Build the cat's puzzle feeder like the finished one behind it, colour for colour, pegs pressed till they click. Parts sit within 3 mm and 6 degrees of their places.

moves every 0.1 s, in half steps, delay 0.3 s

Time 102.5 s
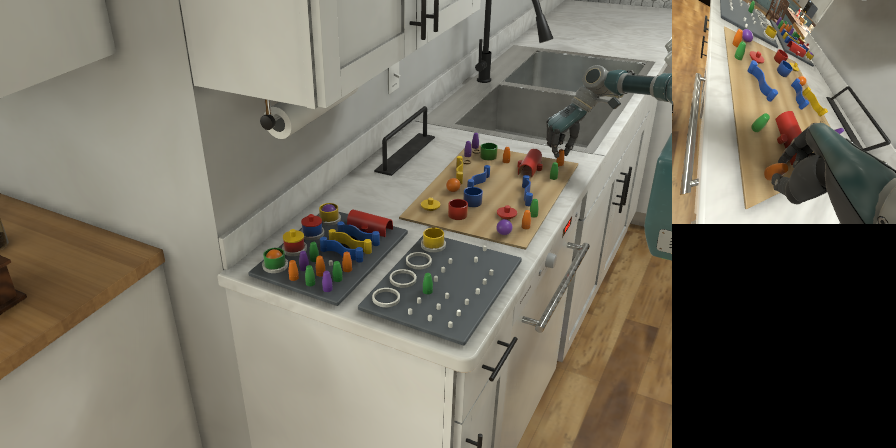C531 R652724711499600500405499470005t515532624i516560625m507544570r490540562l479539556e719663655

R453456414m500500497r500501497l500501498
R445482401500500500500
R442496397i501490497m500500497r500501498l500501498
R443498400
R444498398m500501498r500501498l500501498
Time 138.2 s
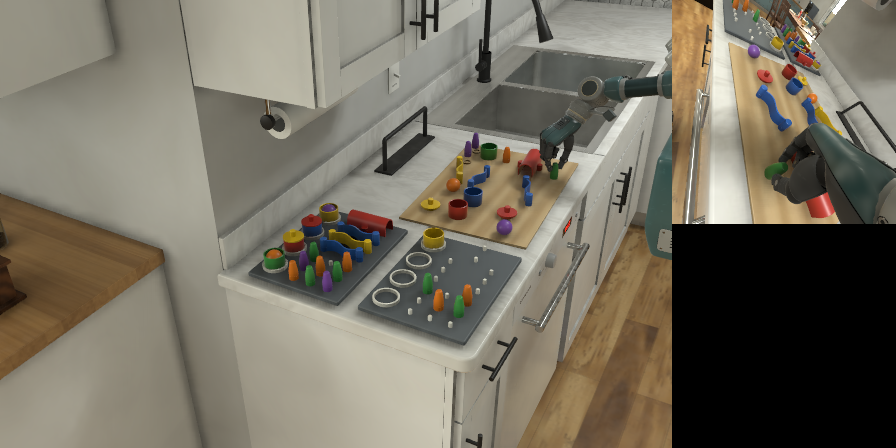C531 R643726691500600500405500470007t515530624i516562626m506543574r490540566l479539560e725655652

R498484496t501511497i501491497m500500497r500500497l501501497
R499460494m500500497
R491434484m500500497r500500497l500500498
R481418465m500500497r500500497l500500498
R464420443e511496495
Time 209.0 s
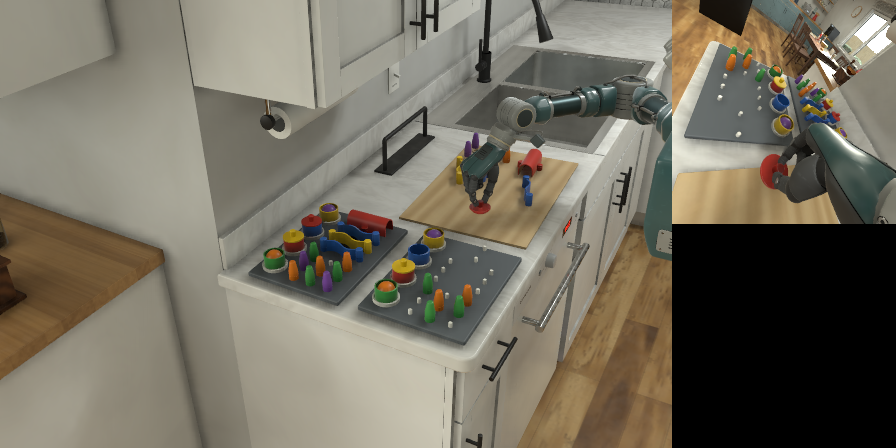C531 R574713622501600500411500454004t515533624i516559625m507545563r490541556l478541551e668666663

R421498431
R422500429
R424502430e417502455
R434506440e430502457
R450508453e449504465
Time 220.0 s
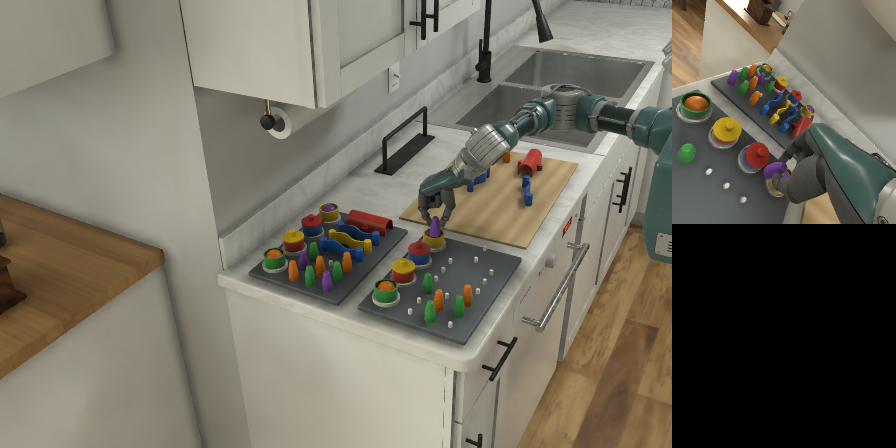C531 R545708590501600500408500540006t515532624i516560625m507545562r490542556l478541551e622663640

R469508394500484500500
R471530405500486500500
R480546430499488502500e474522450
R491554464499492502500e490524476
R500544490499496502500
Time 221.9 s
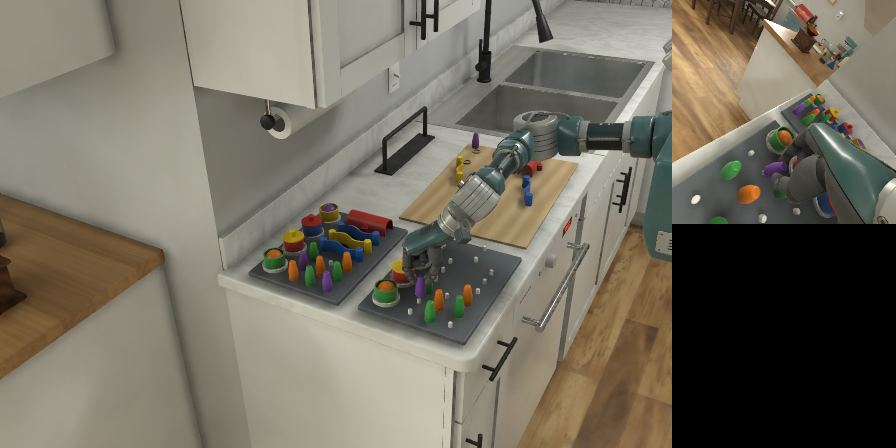C531 R534719555500600500402500522006t516532624i516560625m507545562r490543556l478541551e606668618

R500516500
R501510498
hold
hold
hold
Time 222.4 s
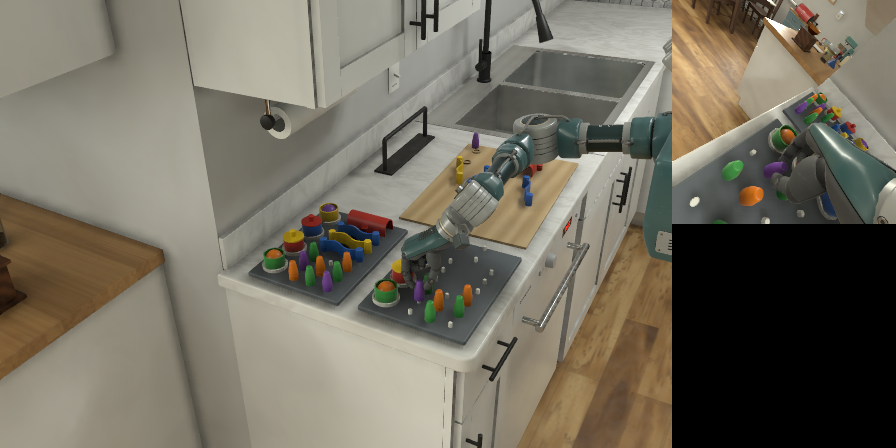C531 R533722555500600500402500522006t516532624i516560625m507545562r490543556l478541551e607670618

hold
R501512498t501513496i501489497
R501522498
R501526498
R501528498i502487496
R503528499i502487496
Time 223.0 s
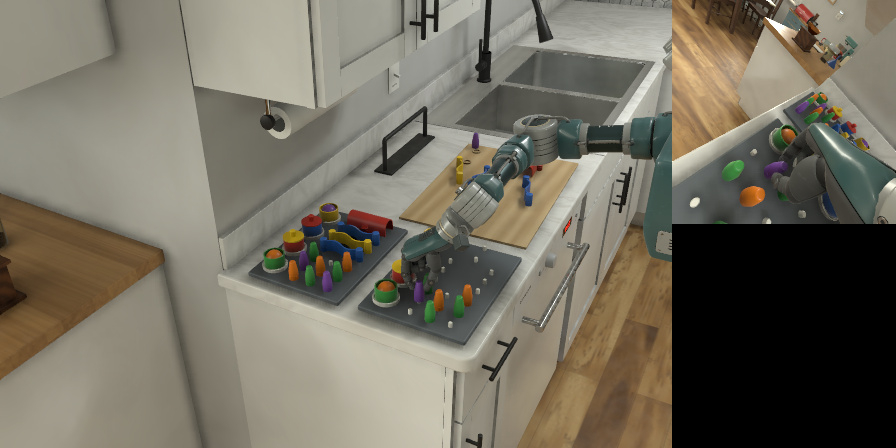C531 R533724555500600500402500522005t516533623i515561625m507545562r490543556l478541551e607671617

R503522499t501511497
R501508498
R501502498
R501502498
hold
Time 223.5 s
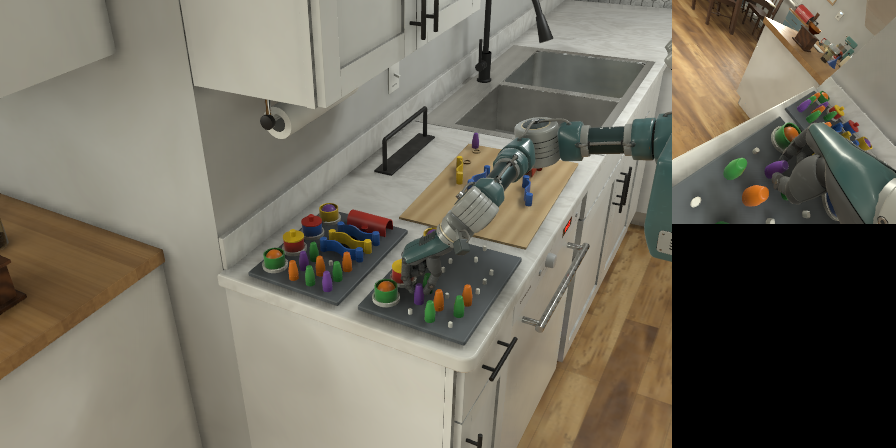C531 R533725555500600500402500522005t516533623i515561625m507545562r490543556l478541551e607672617

hold
R503502499t500506498i501493498
Rt500499500i500499500
R501500498i500501500
Rt500498500i500501500
R503498499t500498500i500502500
R503494499
R509474508t501500500
R518456520t500500501i500501500m500500502r500499502l500499501e509470526
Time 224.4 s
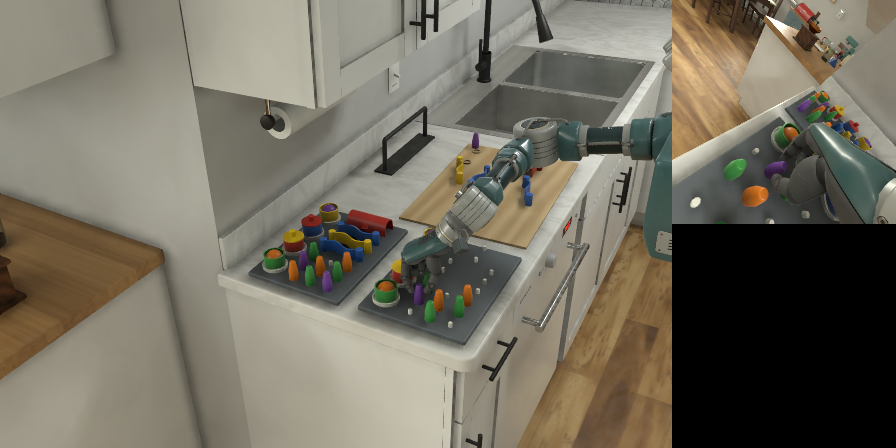C531 R533725555500600500402500522009t515530624i515563625m507545562r490543556l478541551e607672617

R537454548502504501500i500501500m500499507r500497503l501497503
R556466573500508500500t500499500i500501500m500499505r500498506l501498505
R566480587500510500500i500501500m500498505r500499504
R569488589501510498500t500499500m499500505l500500502e565494582
R571496588501510498500m499500505r500500502l500500502e568492574
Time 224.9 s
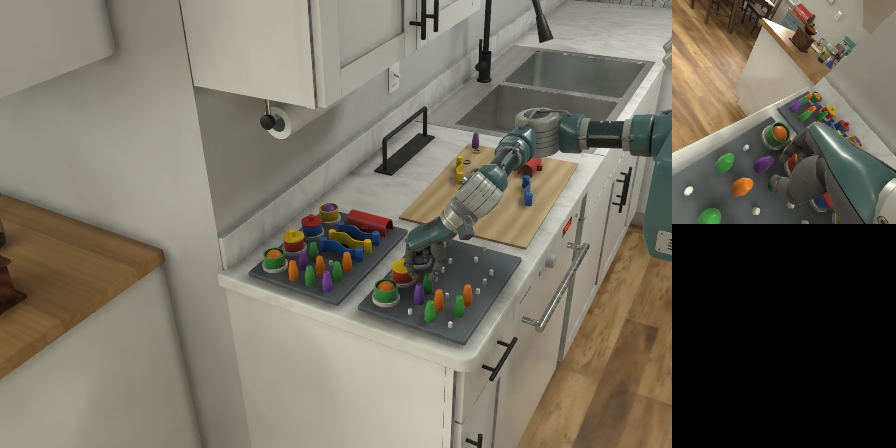C531 R539717562500600501403499524010t516529625i515565626m507544567r490541558l479539553e612667628

R569498587501512498500m500501504e575496571
R568500588500510500500r500500502e583496567
R568500588500510500500r500500502l501500502e591494565
R568500588501510498500r500500502
R569500587501510498500r500500502
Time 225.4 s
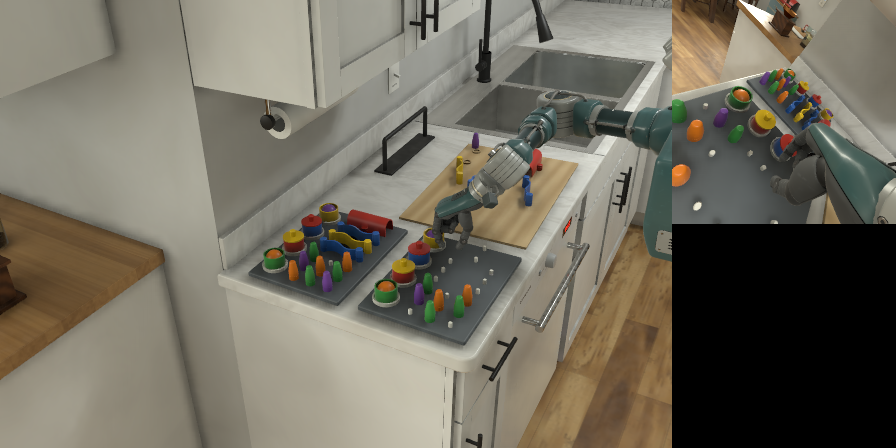C531 R557715586500600500406499533012t515528624i515566626m506543573r490540563l478539557e632666648

R569500587501510498500l500500501
R568500588501510498500e609492536
R568500588500512500500e615484531
R568500588500512500500
R569500587501510498500
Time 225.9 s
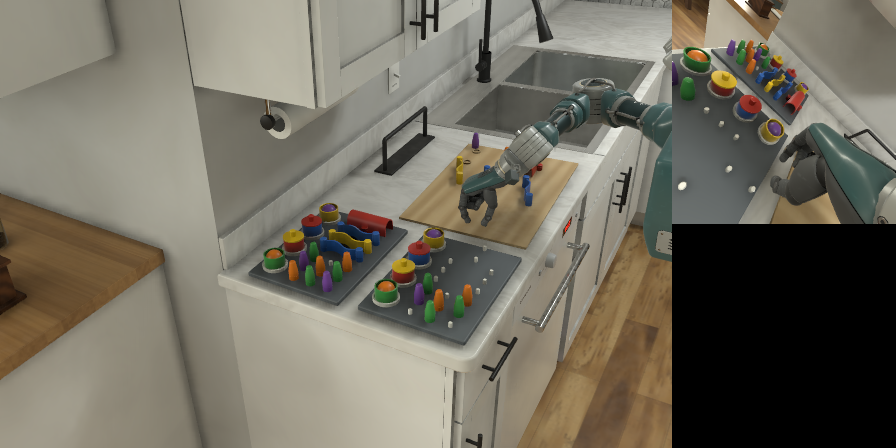C531 R576715611500600501409500542012t515528624i515566626m507544574r490540566l479539559e659664661

R566498587501510498500
R566500587500510500500
R568500588500510500500e614482486
R569500587500510500500
R569498587500510500500
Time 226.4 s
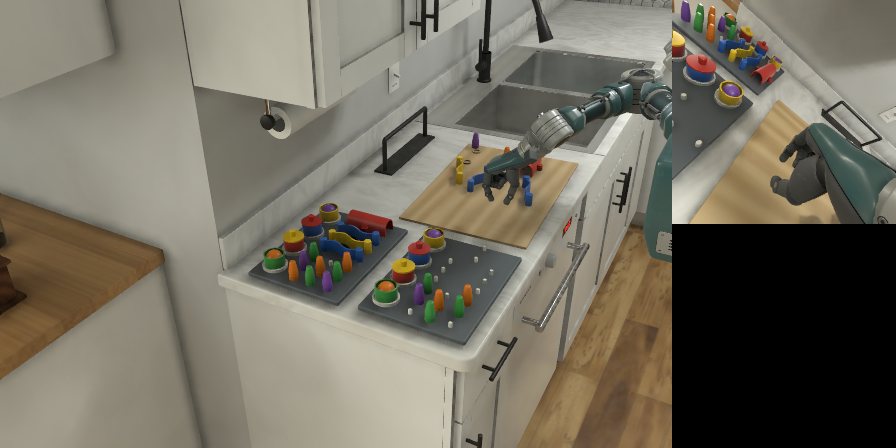C531 R594715635500600500414500551012t515528624i515566626m507544574r490540566l479539560e691662664

R568502588501510498500
R564504583501510498500
R551508567500508500500
R537508548502506501500
R520506524
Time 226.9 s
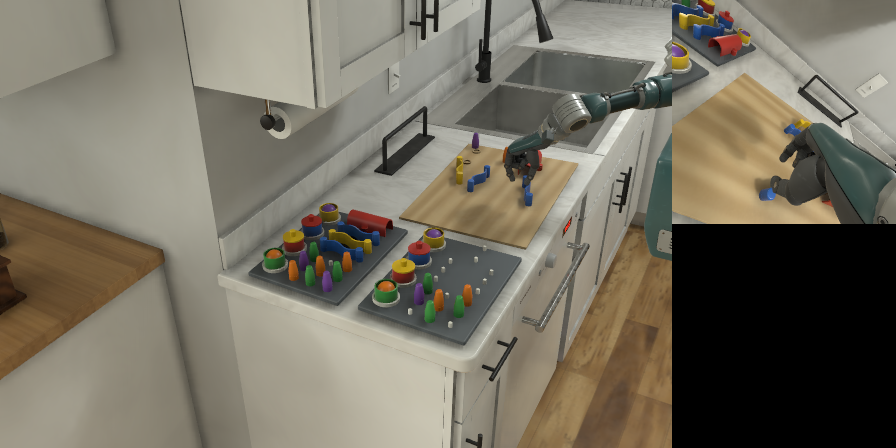C531 R613715659500600500419500559012t515528624i515566626m507544574r490540566l479539560e716659657

hold
hold
hold
hold
hold
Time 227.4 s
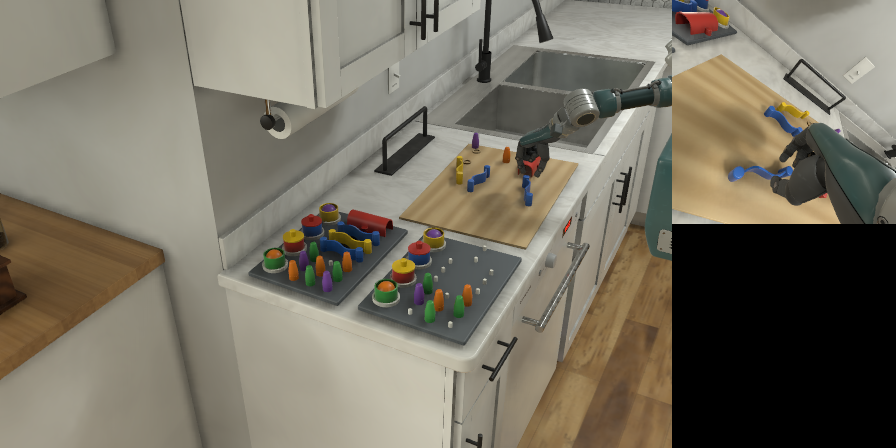C531 R619717668500600500421500561012t515528624i515566626m507544574r490540566l479539560e721658654

hold
hold
hold
R499498494
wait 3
R498526496t500502500i500497500
R496552495t500505499i500495499l500500499
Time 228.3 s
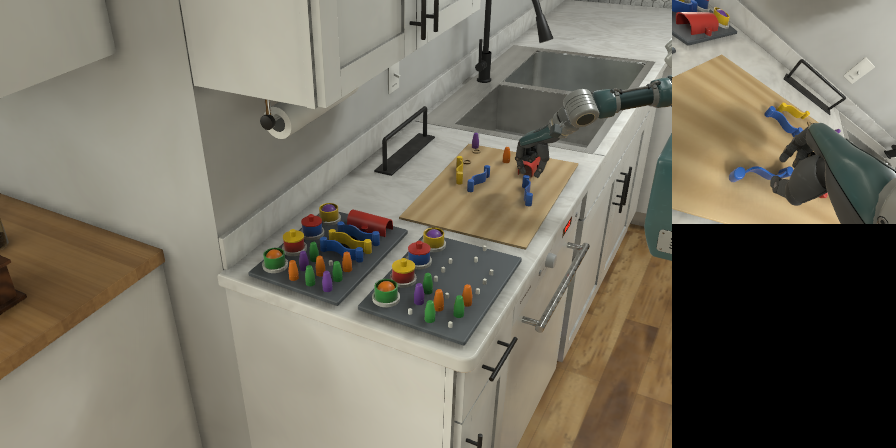C531 R619717668500600501421500561012t515528624i515566626m507544574r490540566l479539560e721658654

R498556496t500502500i500498500l500501500
R499544497t500502499i500497499
R501524496500500500500t500507498i501493498m500500498r500500498l501500499
R501508496t499500500i500499500m499500500r500500501l501500500
Rt500503499i500497499m500500499r500500499l500500499
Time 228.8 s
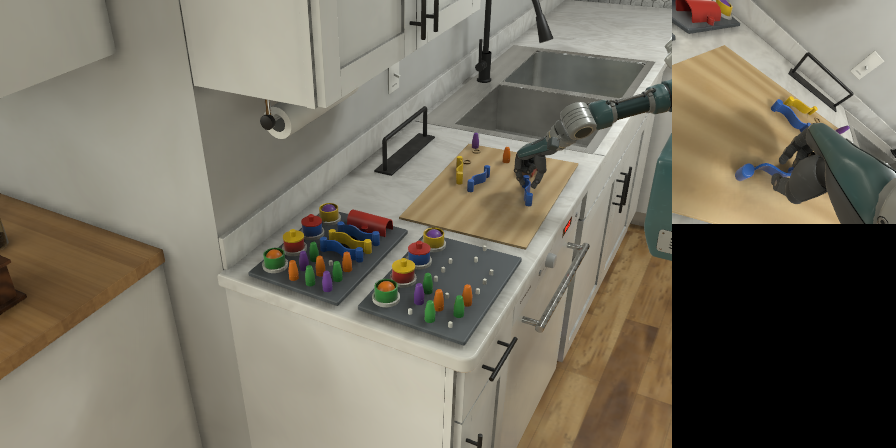C531 R619728668500600501421500561007t516531624i516562625m507544574r490540566l478539559e719659655

Rt501507498i501493498m500500497r500500497l500500498
Rt500498501i500502501m500500501r500500501l500500501
Rt500501500i500499500m500500501r500500501l500500501
Rt500506498i501494498m500500498r500501498l500500498
Rt499497501i499504501m500500501r500500501l500500501
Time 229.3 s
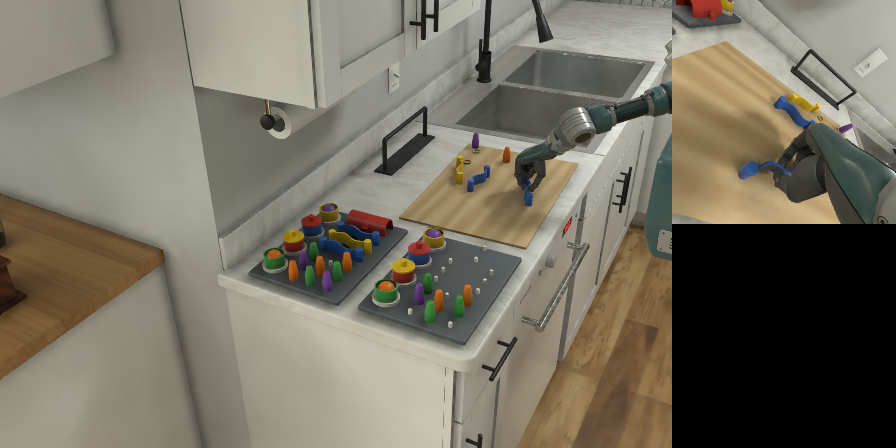C531 R619729667500600500421500561000t516537622i516556624m506543572r490540564l479539558e719660656

hold
Rt500499501i500502501m500500502r500500502l501500501
Rt501505499i501494499m500500497r500500497l501500497
Rt500501500i500499500m500500501r499500500l501500500
Rt500502501i500498501r500500501l500500501
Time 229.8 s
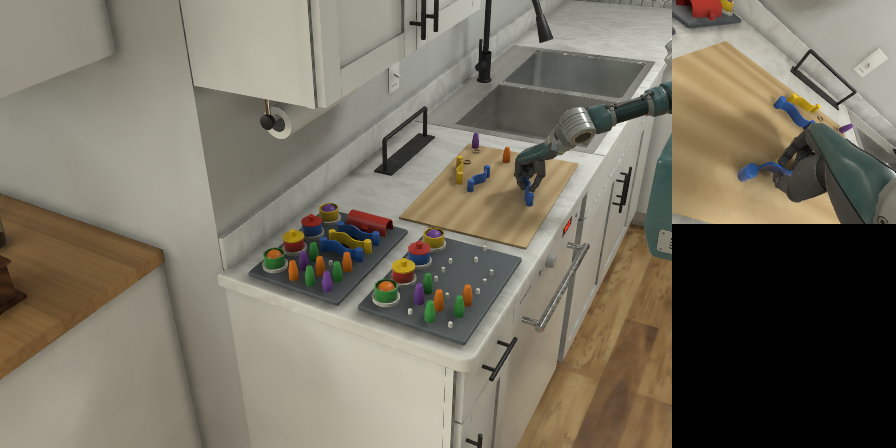C531 R619729667500600500421500561003t515534624i516560625m506543574r490540566l479539560e719660656

Ri500499501
Rt500503500i500496500
Rt500505500i501495500
R501496496
R496478488t500503499i500496498m500500499
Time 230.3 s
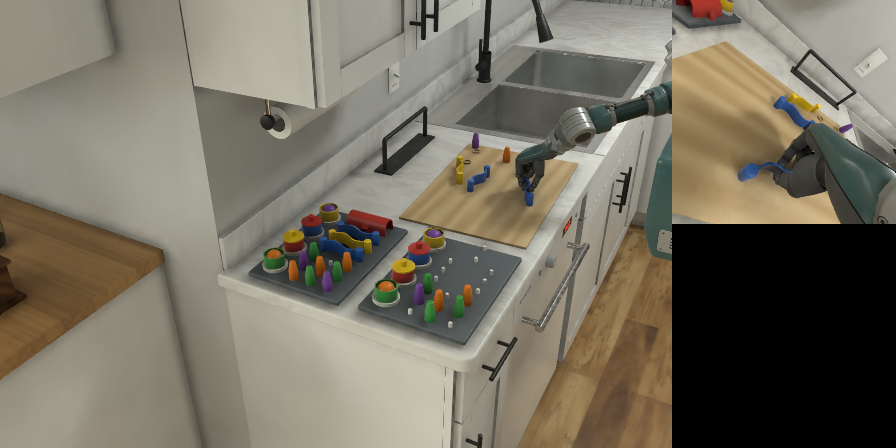C531 R619729667500600500421500561000t515538624i516555626m506543575r490540566l479539559e719660656

R489460478500498500500t501506497i501492496m500500497r500500497l500500498
R471456451500486500500i501493497
R455464425502472501500t501509498i501492498m500500497r500500497l501500497
R448478410501466503500m500500497r500500497
R446488406499466502500m500500497r500500497l501501498e449502521
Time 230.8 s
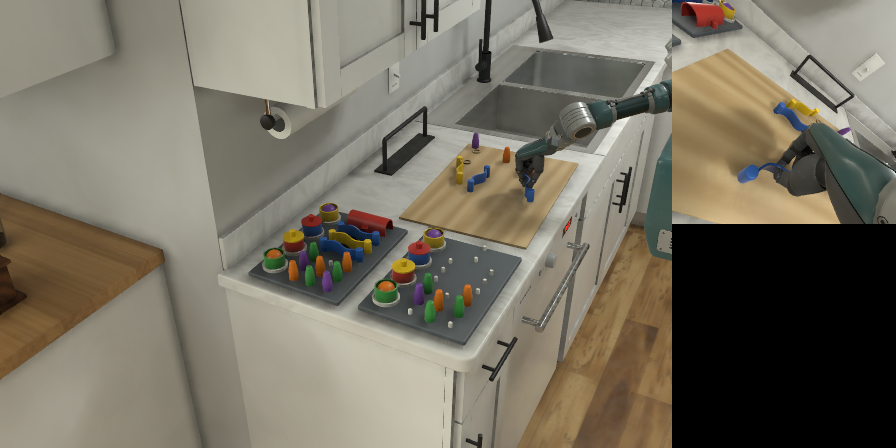C531 R616722663500600500419500558000t515539624i516553625m506544572r490540564l479539558e717659656

R446494406499466502500m500500497r500500497l500500498
R446496406501466503500
R447500405501464503500m500500497r500501498l500500498
R446500406501464503500
R444498405501466503500
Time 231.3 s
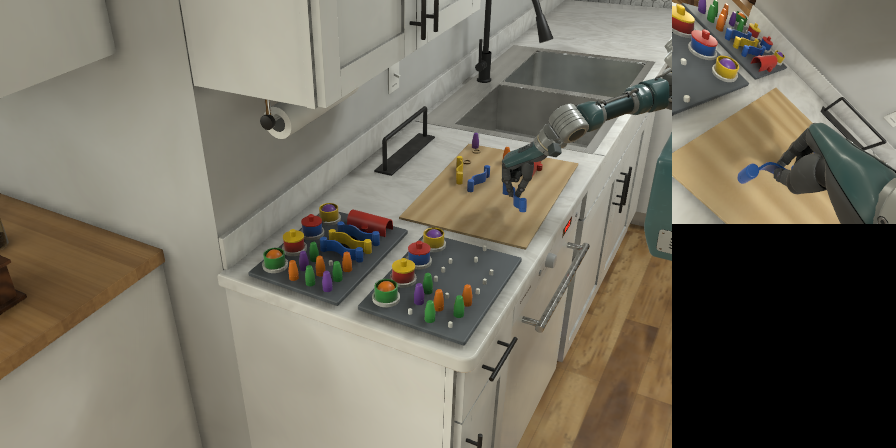C531 R601719639498600500405498530000t515540625i516554626m507544568r490540560l479539554e702661662

R444498405499466502500m500501498r499501499l500501499e415508507
R446500406500466500500e411506502
R446500406501466503500e410504496
R447500405501466503500
R447498408501466503500
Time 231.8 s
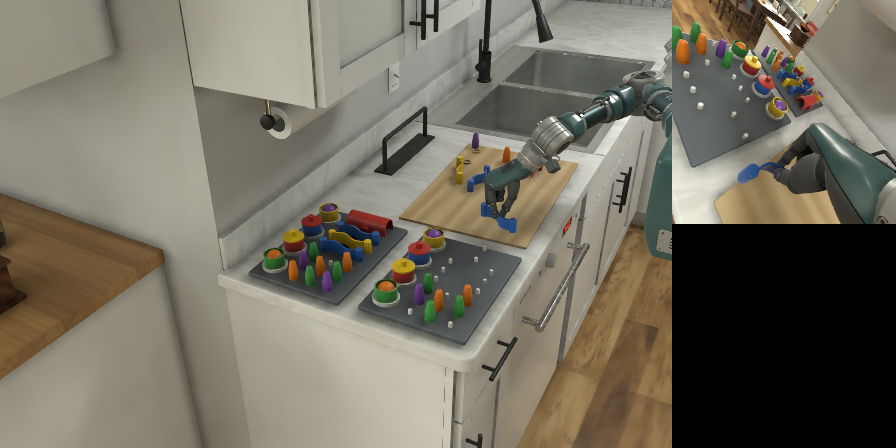C531 R586719614497600500400497498000t515540625i516554626m507545564r490542558l478541553e678664664

R446500409501466503500
R449504411501468503500
R458508427499476502500e431506474
R470508448499486502500e452500481
R488506472499494502500e476504489
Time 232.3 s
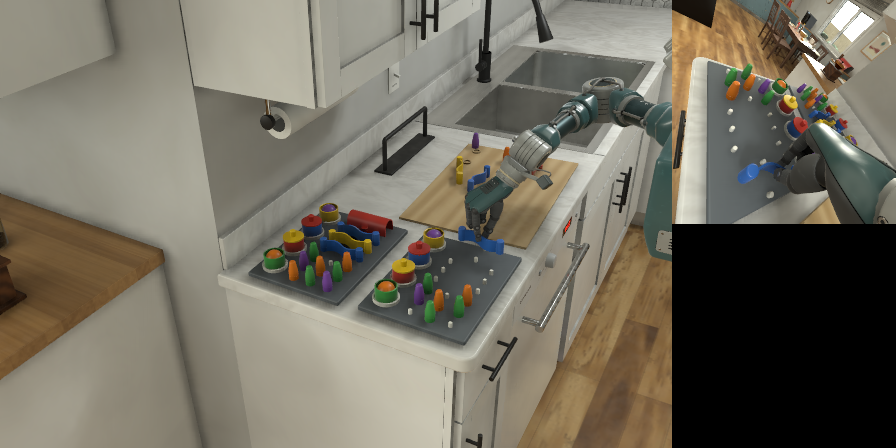C531 R571720590495600499406495467000t515540625i516554626m507545564r490542558l478541552e653667659

hold
R501498498
hold
hold
hold
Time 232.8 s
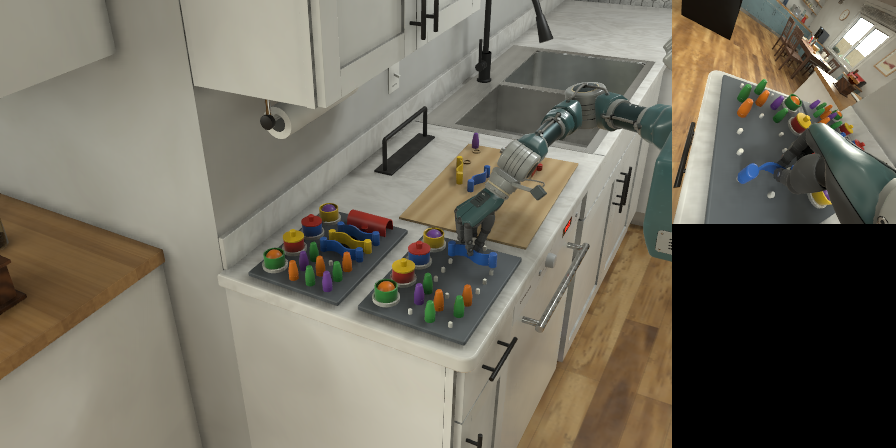C531 R567721584495600498408494461000t515540625i516554626m507545564r490542558l478541552e646667656

R499506494499496502500
R497514493498494503500
R498520496
R499520497
R501518498
R502514497
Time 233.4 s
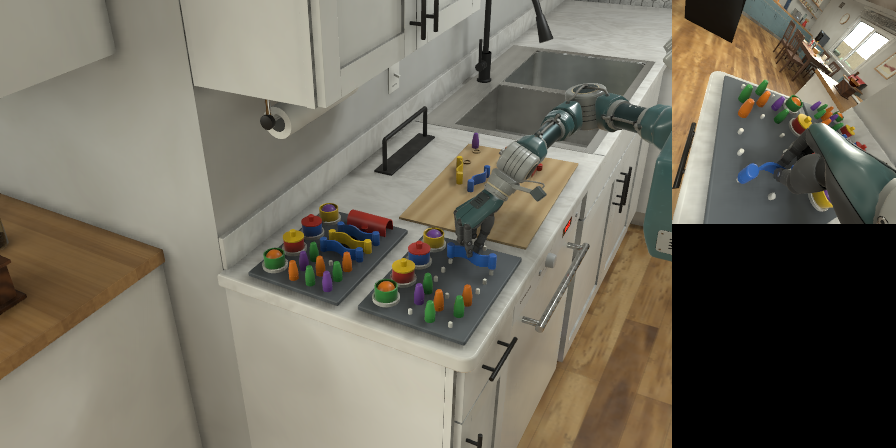C531 R566723583494600497409493459000t515540625i516554626m507545564r490542558l478541552e647669656

R502508497
hold
R499500497
hold
hold
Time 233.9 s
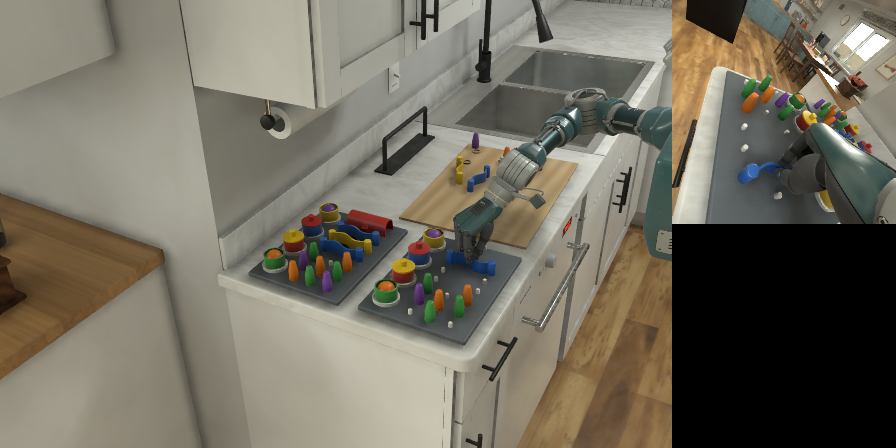C531 R566727583493600497409493459000t515540625i516554626m507545564r490542558l478541552e647671656

hold
Rt501504499i501495499
Rt499500500i500499500
R499498497t500499500i500501500
R501496498t500498500i500502500
Ri500503500
R501494498t500498500i499505500
R502476508t500494499i498511499m500499504r500500502l500500502
R503458527500502500500t501494499i499511498m500500506
R508458562500512500500t500497499i499506498m500500504r500499506l501499505
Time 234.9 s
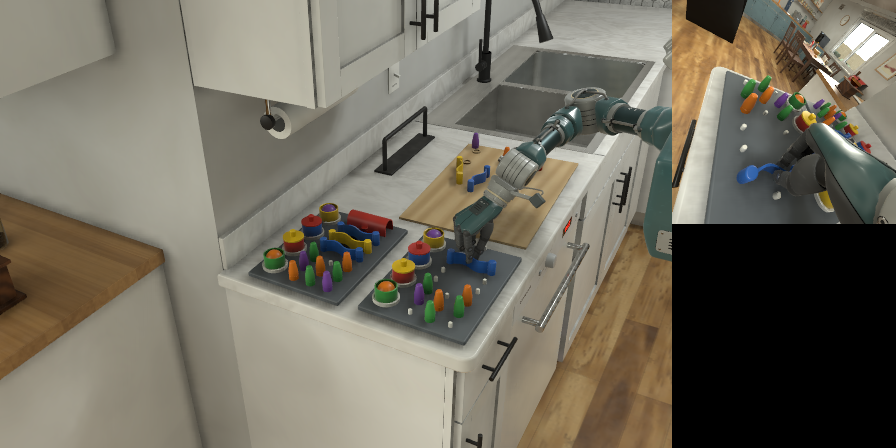C531 R566726583494600497409493459000t515536625i517553626m507545564r490542558l478541552e647670656

R511468590499524497500i500501500m500500502l501499504e562474526
R511480607499530497500t500501500m500500502r500499505l500499504e571480524
R511490610499532497500r500500502e567482519
R511498610501532498500m500500502r500500502l500500501
R511498610501532498500m500500502
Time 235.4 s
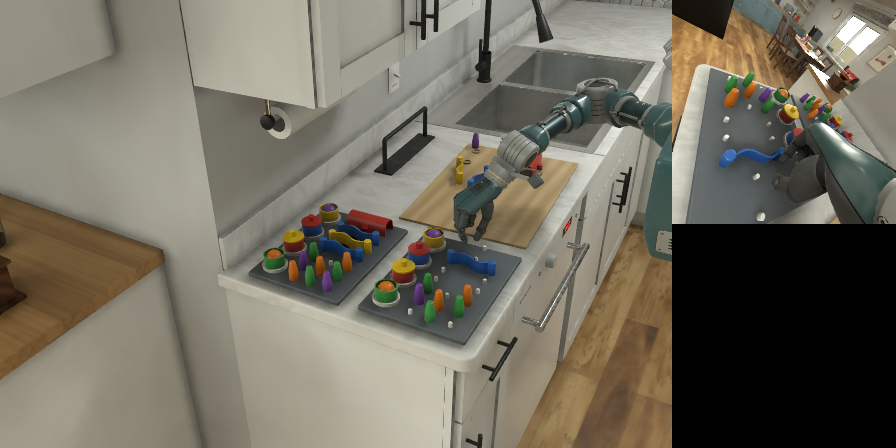C531 R568717599494600497405493470007t515532624i515562625m507544570r490541564l479540558e659664661

R511498610501530498500
R513500611501530496500m499500502
R512500613501532496500
R510498612501532498500e535494502
R511498610501532498500e526492501
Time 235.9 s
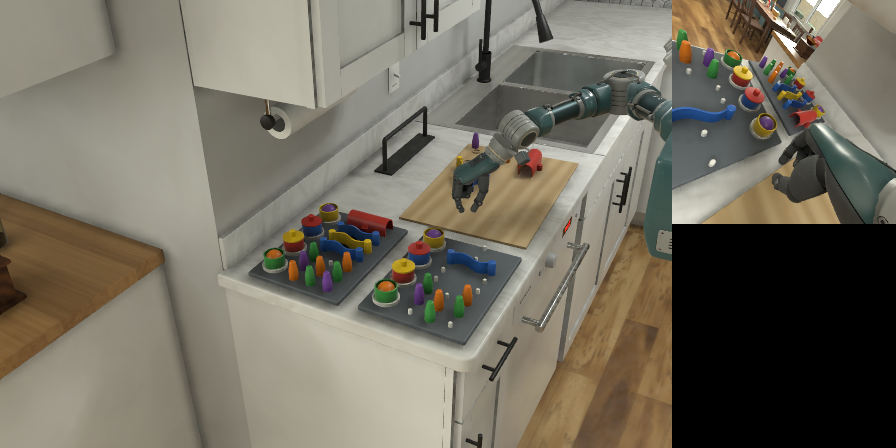C531 R571717629495600498400495498006t515532624i516562625m507544573r490541566l478539559e674662664

R511498610501532498500e519492501
R511500610501530498500
R511498610501530498500
R511498610501532498500
R511498610502532497500
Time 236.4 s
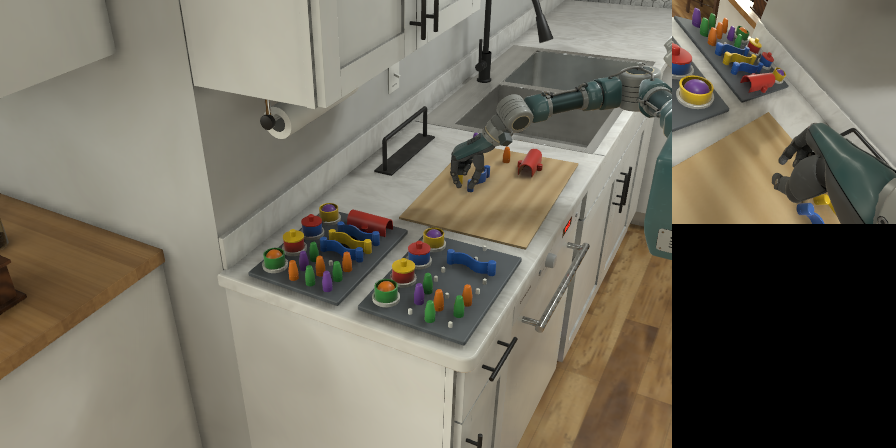C531 R574717660497600499404498527006t515532624i516562625m506544574r490541566l478539559e681661664

R513498608502532497500
R510498604501530498500e483494500
R509498586501522498500
R507496563501514498500
R506498531
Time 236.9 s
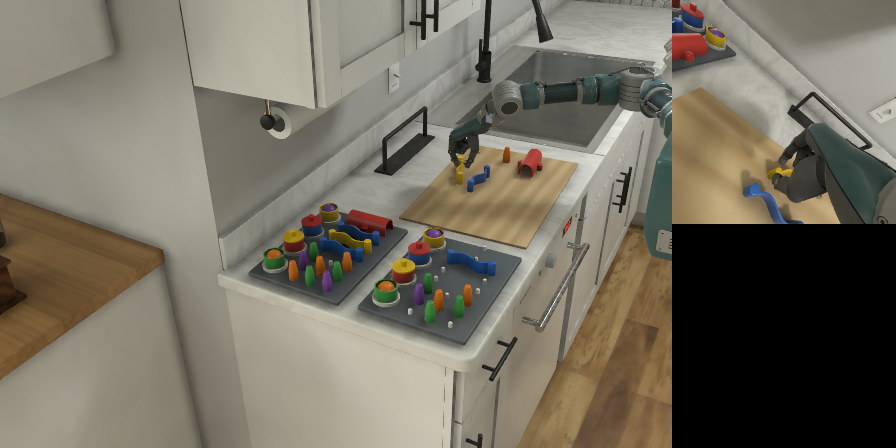C531 R578717691500600500416500554006t515532624i516562625m506544574r490541566l478539559e680661664

R503498507502502501500
R501498496
hold
hold
R500526500
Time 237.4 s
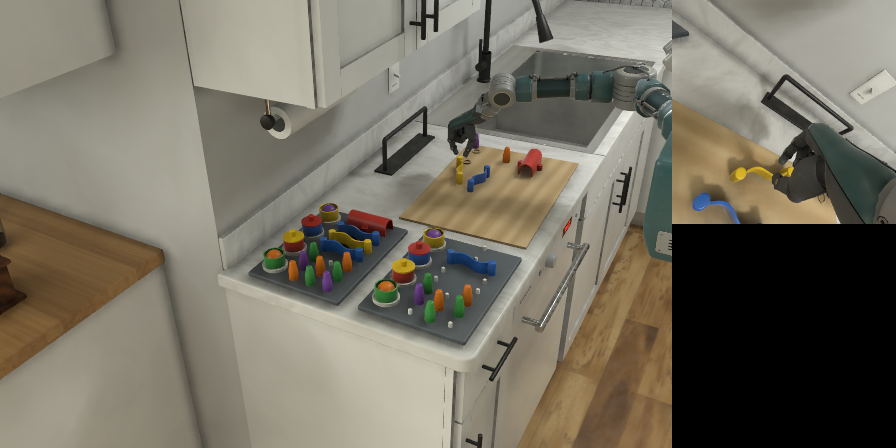C531 R579717702500600500421500561006t515532624i516562625m506544574r490541566l478539559e678660664

R498552499
R498558499
R499544497
R501522496
R501506496
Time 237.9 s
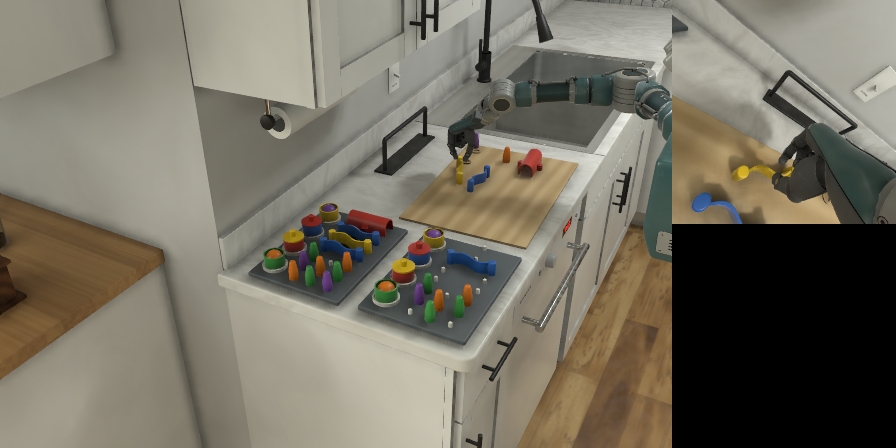C531 R579724703500600500421500561006t515532624i516562625m506544574r490541566l478539559e676664664

hold
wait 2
Rt500504500i500496500
hold
Rt500504500i500495500
Rt500504500i501495500
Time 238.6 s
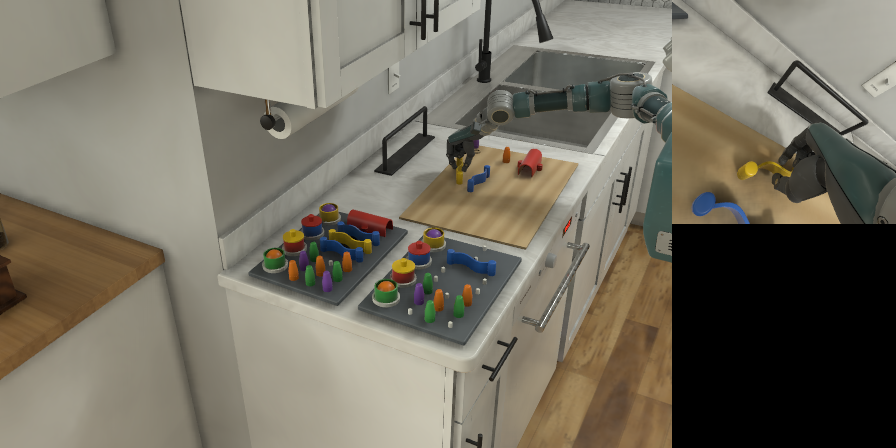C531 R578729703500600500421500561005t515532624i516561625m506544574r490541566l478539559e676665664

Rt500504500i501495500
Rt500504500i501495500
R502498497t500501499i500498499
Rt501505498i501494497m501500499r500500499l501500499
Rt501507498i501493497m501500497r500500497l501500497
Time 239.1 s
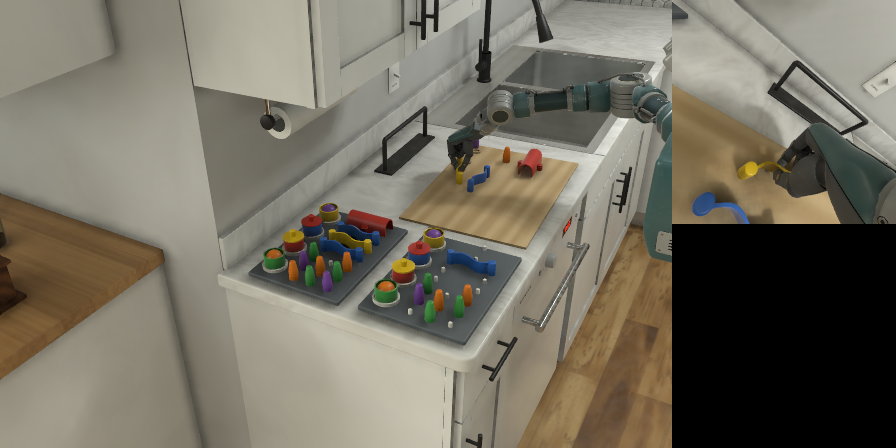C531 R578729703500600500421500561000t515538625i517555626m506544574r490541566l478539559e676665664

Rt501509497i501496498
R501484496t500508497i500498498m500500497r500500497l501500497
R500462490t501508497i500498498m500500497r500500497
R498440472500494500500i500498498m500500497l500500498
R494432442500484500500m500500497r500500497l500500498e513474502
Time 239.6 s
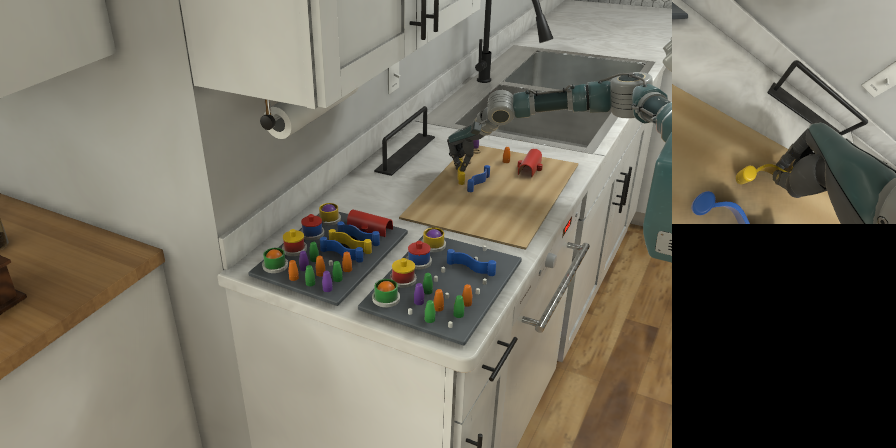C531 R579729703500600500421500561000t515537625i517551625m507544571r490540563l479539557e676665664

R490440416502478501500e513476502
R488462397502474501500m500500497r500501498l500501498e512488501
R489482390500474500500e504496501
R487492389499474502500
R487496389499474502500r500501499l500501500
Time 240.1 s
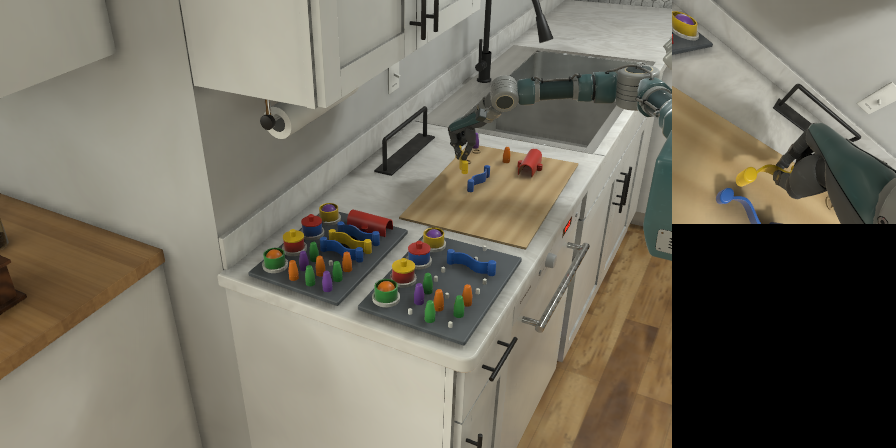C531 R577714689499600501414499551000t515537624i517551625m507544567r490540559l479540553e680659664

R485496388499474502500
R486498386500476500500
R486500386500476500500e478498500
R486500386499474502500e474496499
R487498389499474502500
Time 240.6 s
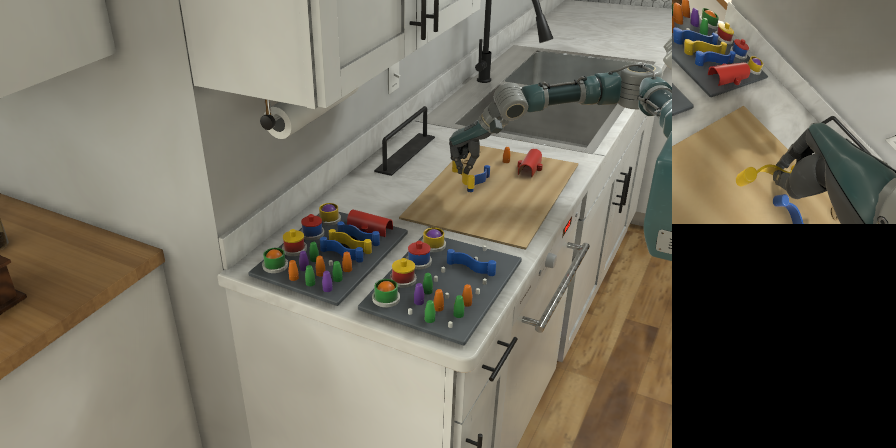C531 R573713660498600500404498529000t515537624i517551625m507544565r490542558l478541552e678660664

R487498389499474502500
R487498389499474502500
R487500389499474502500
R485500388502474501500
R486500386502474501500e443502487
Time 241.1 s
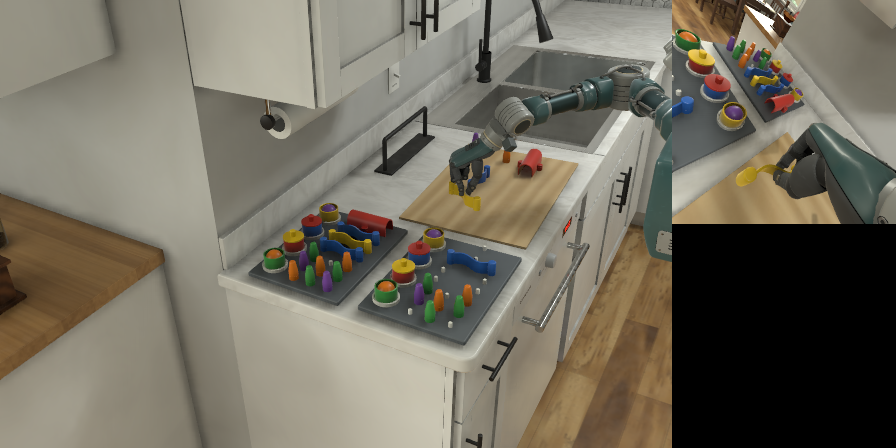C531 R569713631497600500400497506000t515537624i517551625m507544565r490542558l478541552e669660663

R488500387499474502500e439500482
R487500389499476502500e436498480
R487500389499476502500
R487502389499474502500
R489514393500474500500
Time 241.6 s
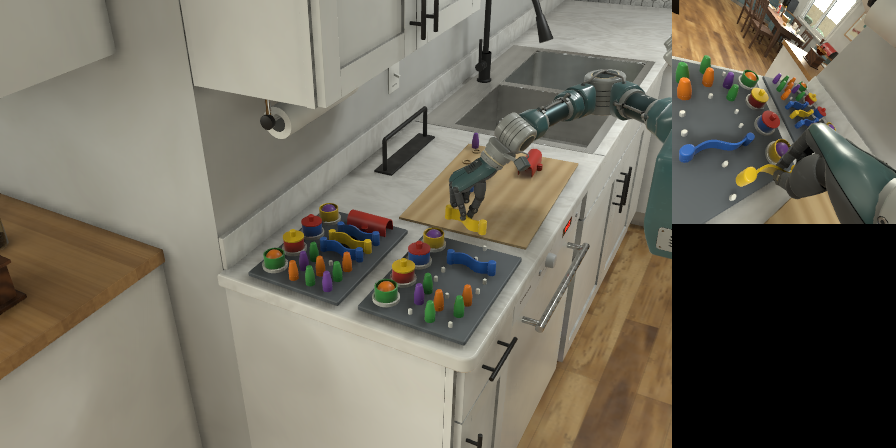C531 R565713601496600499402496482000t515537624i517551625m507544565r490542558l478541552e652661659

R492530417502478501500
R496542453501486503500t502509498i500498499
R500540483499492502500
hold
hold
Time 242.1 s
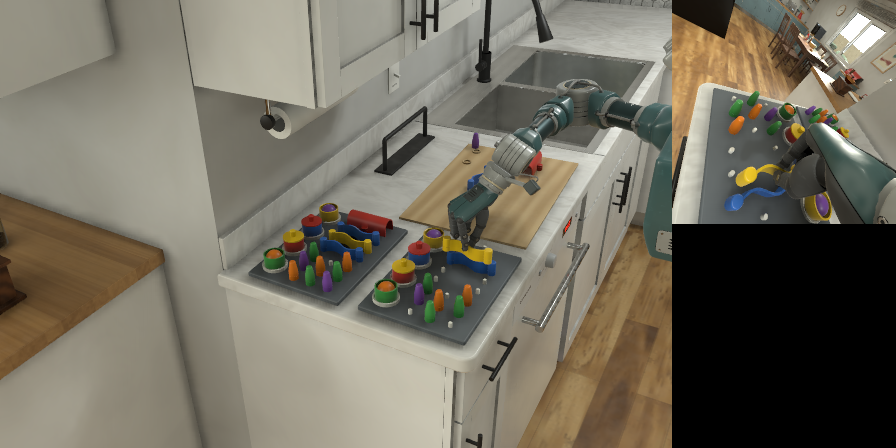C531 R562717576495600498408495461000t515537624i517551625m507544565r490542558l478541552e637666651

hold
hold
R499500497
hold
hold
hold
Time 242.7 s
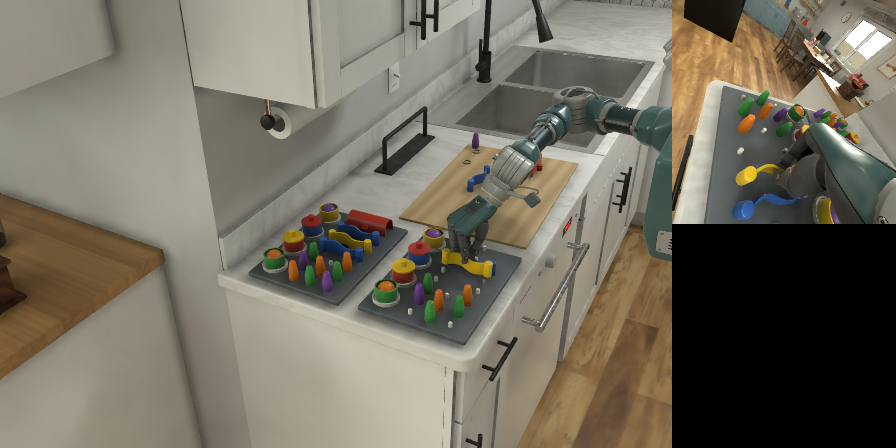C531 R562721575495600498409494459000t515537625i517551625m507544565r490542558l478541552e637668651

R495506494501500496500
R490514490502500494500
R490518493502500494500
R498520496
R501518498
R502516497
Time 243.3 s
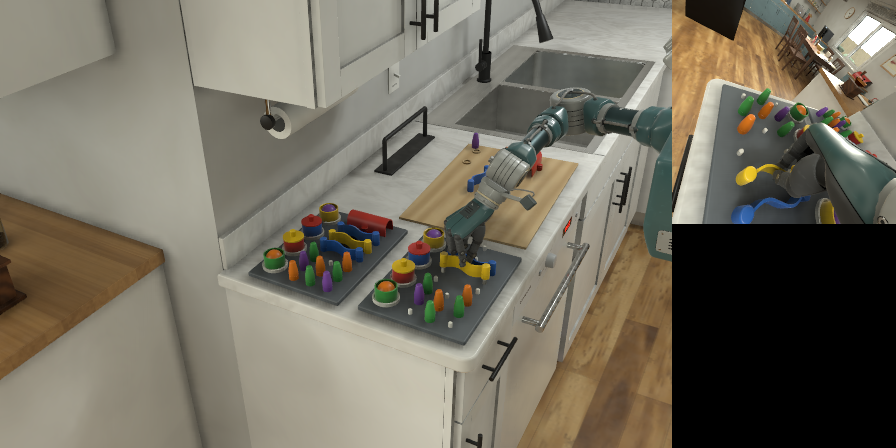C531 R560724574498600498409498459000t515537625i517551625m507544565r490542558l478541552e635668649

hold
hold
R499502497
hold
hold
Rt502507498i500499499
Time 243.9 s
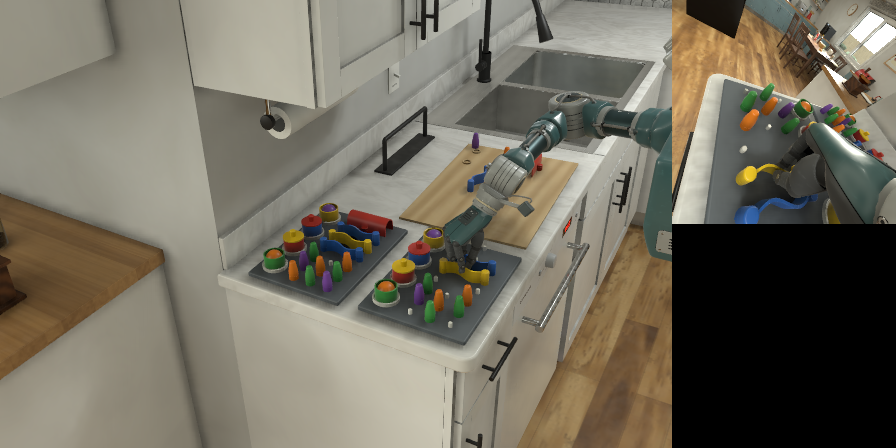C531 R560727574499600498409498459000t515537625i517551625m507544565r490542558l478541552e635670649

R501500498t501502499i500499500e498494499
R501498498t500499500i500501500e501490503
Rt500499500i500501500
R501496496t500498500i500502501
R501492498t500498500i499504501
R505474503t500495500i498508501m500500502r500500501l500499501
R512456518502502501500t500491500i498513500m500499505r500499504
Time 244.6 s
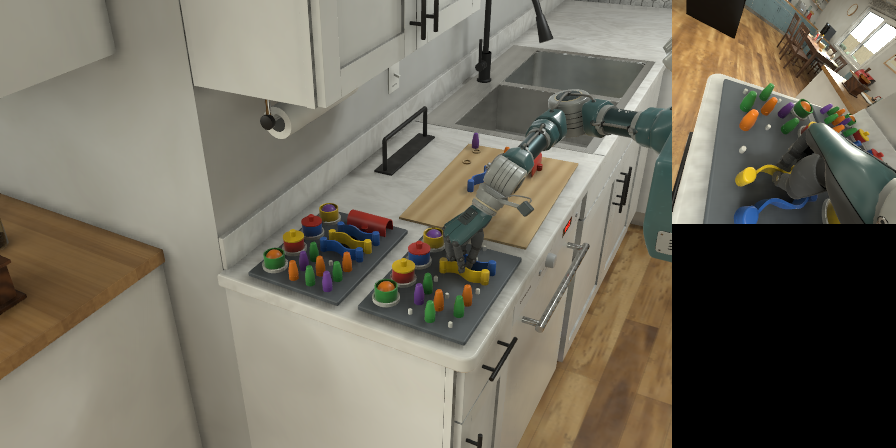C531 R560726575499600498409498460000t515534625i517551626m507544565r490542558l478541552e635669649

R527450545502508501500t500488499i499515499m500500503r500499504l501498503
R542458573500514500500t500492499m500500502r500500504l501498503
R550472590500518500500t500498500i500505500m500500502r500500503l501498503
R552486594501520498500t500502500i500501500l500500502e595486539
R551494596501520498500m500500502r500500502l500500502e599488532
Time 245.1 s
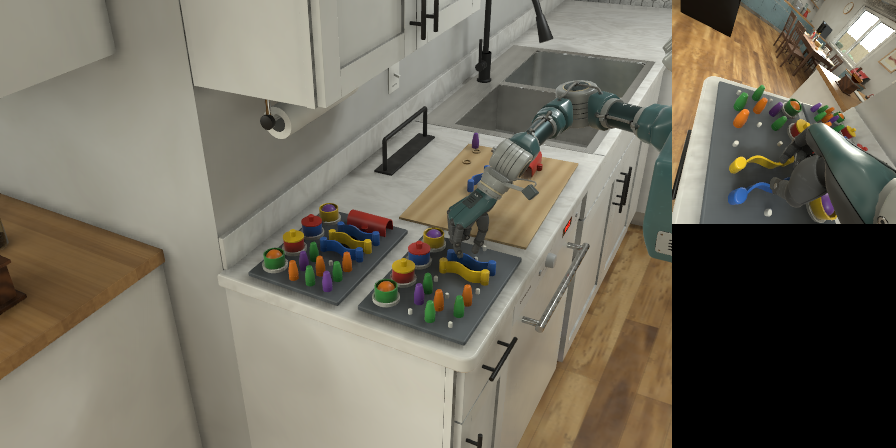C531 R565717584498600499407498465018t515523624i515568625m507544569r490541562l479539555e644663655

R551498596501520498500m500500502e603486527
R552500597501520498500m499500502l500500502
R553500595501520498500m499500502r500499501
R552498597500520500500m500500502
R552500594500518500500m500500502
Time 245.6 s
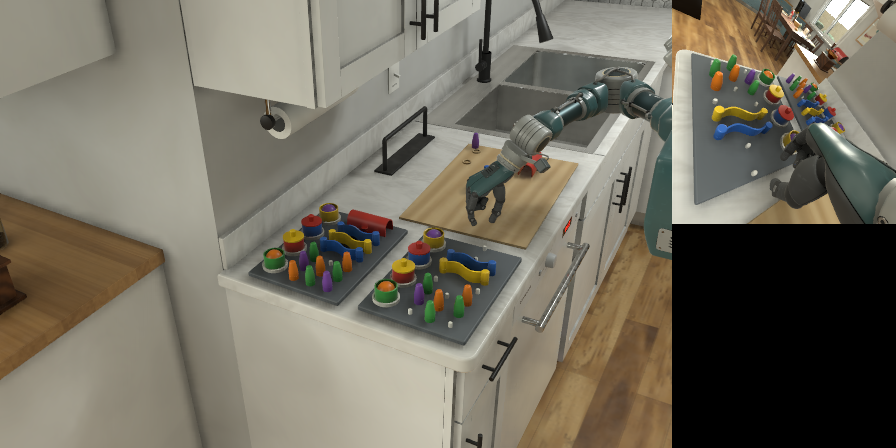C531 R579715611499600499402498483017t515524624i515569625m506543572r490541565l479538558e671660663

R552500594501518498500
R552500597501520498500
R552500597501520498500
R552498597501520498500
R551498596500520500500
